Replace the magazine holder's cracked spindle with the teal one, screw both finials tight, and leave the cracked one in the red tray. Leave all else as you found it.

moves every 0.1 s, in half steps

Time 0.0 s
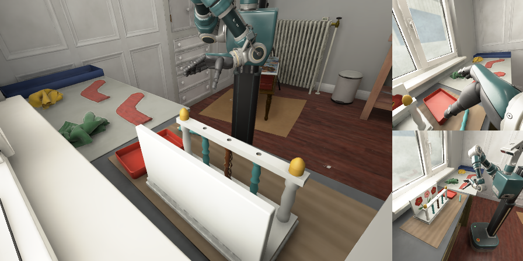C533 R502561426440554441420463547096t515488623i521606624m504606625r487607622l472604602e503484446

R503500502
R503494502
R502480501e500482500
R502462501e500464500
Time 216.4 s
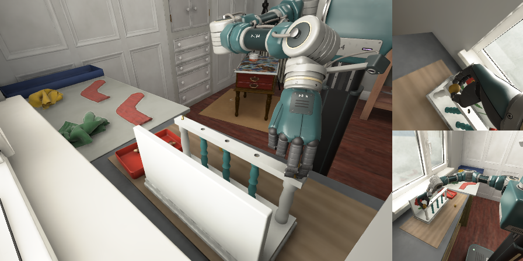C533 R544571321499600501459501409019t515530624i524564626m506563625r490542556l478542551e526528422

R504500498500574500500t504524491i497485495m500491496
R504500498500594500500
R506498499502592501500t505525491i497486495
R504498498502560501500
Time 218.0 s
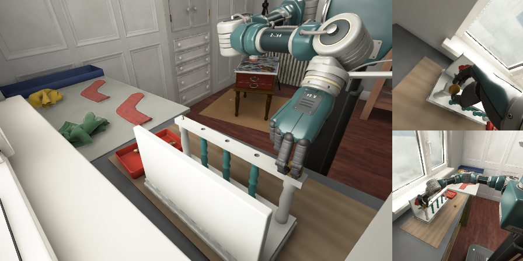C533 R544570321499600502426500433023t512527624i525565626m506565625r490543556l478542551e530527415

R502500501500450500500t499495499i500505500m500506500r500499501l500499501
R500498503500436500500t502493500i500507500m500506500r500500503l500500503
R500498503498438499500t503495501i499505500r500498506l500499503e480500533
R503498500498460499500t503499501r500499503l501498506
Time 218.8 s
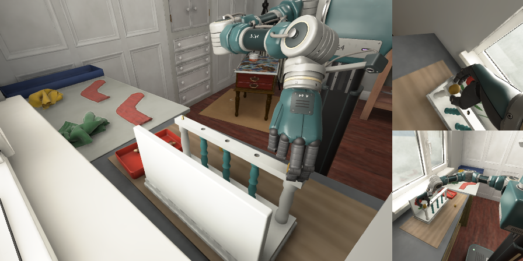C533 R544570321500600501464501407035t514522624i524572625m506572625r490539564l478540558e526528423

Rr500501501
Rt501501500i500499500r500501501l501499501
Rt500501500m500499500
Rt500503500i500497500m500498500
Rt500505500i500495500m500495500
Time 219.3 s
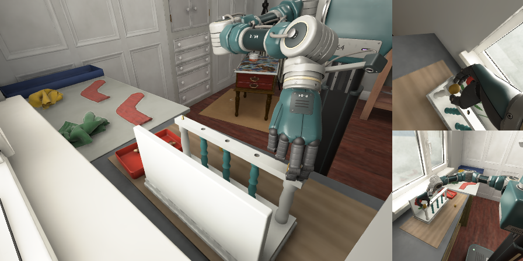C533 R544571321500600501464501407031t515524624i524570625m506571625r490540566l479539559e525528423

Rt500505500i500495500
Rt500505500i500495500m500495500
R503498500t500504500i500494500m500495500
Rt500499500i500499500m500495500
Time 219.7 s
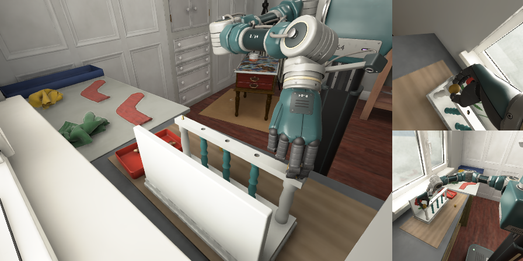C533 R544570321500600501464501407023t515527625i524565626m506564625r490540566l479539559e525528423

Rm500495500
Rt500508498i499495499m500498499
Rt501518495i498490497m500494497r500500498l500501498
Rt501519495i498490497m500493496r500500497l501500497
R502498501500504500500t502519494i498489496m499492496l501500497
R502498501500526500500t502520494r500500497l501500497
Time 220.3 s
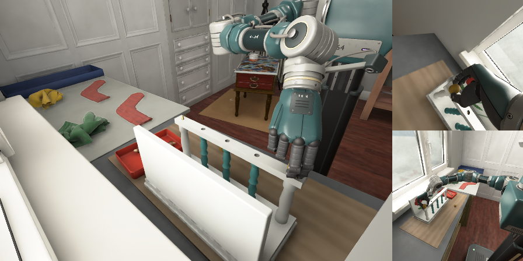C533 R544571321500600501463501407020t515529624i524564626m506563625r490540563l479539557e526528423

R503498500502548501500m499492497r500500497
R503498500502562501500t503521493i498488496m500491496l500500498
R502498501502560501500t506524492i498487496m500489496r500500497l500500498
R500498503499540502500t509526491i498487496m500487495l500500498
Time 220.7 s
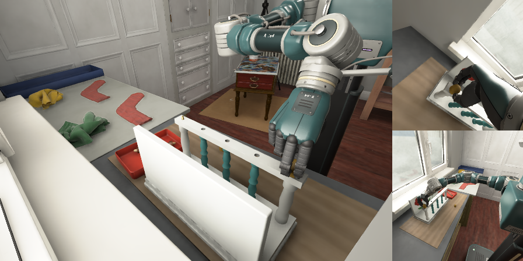C533 R544571321500600502435501424019t509530624i524563625m506564625r490540560l479539554e529528416

Rt511527490i498486495m499486494r500501497l500501498
Rt513527490
Rl500501499
Rt513527490r499501499l500501499
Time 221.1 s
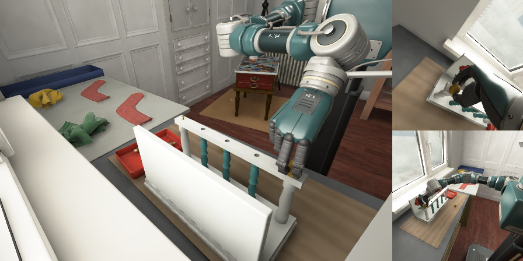C533 R544571321500600501427500432017t509530624i526562625m506563625r490541557l479541552e530528415

hold
R502498501502498501500t514527490i496486495r499501499l500501499
R502498501500484500500
R502498501500468500500t511521493i497489496m500491496e487498520
R502498501500464500500t503508498i499496499m500497499
